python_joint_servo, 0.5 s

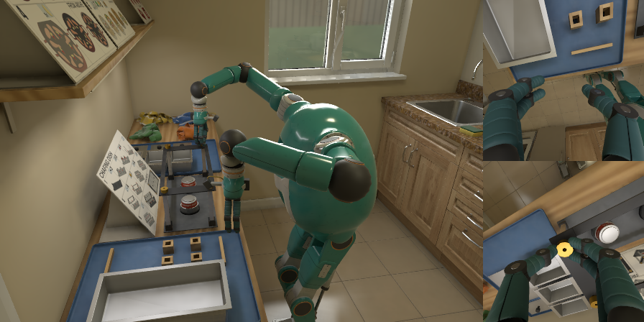R joints 111 85 -92 111 -71 84 161, 419 -298 183, 0 0 -100, 40 91 0, 14, tips 0 -16 145, 12 15 147, -12 14 146. L joints 86 97 -60 121 -72 93 -58, 359 342 200, 1 1 -100, -25 -97 -1, 57, tips 0 38 145, 12 -37 147, -12 -37 147. Torso joints 475. Base. Camera 456 1148 775, -13 -89 -43, -99 15 -1
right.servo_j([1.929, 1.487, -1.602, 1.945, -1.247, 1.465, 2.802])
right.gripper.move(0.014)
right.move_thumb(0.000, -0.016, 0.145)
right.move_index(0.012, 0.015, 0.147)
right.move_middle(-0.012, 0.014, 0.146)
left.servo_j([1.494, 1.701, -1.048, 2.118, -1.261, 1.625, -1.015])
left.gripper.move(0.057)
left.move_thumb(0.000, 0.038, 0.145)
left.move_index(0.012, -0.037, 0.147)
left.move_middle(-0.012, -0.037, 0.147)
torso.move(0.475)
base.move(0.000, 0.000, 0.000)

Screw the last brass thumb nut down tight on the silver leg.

right.servo_j([1.928, 1.488, -1.601, 1.945, -1.245, 1.465, 2.792])
right.gripper.move(0.001)
right.move_thumb(0.000, 0.012, 0.130)
right.move_index(0.012, -0.010, 0.136)
right.move_middle(-0.012, -0.007, 0.135)
left.servo_j([1.493, 1.700, -1.048, 2.117, -1.262, 1.624, -1.016])
left.gripper.move(0.058)
left.move_index(0.012, -0.038, 0.147)
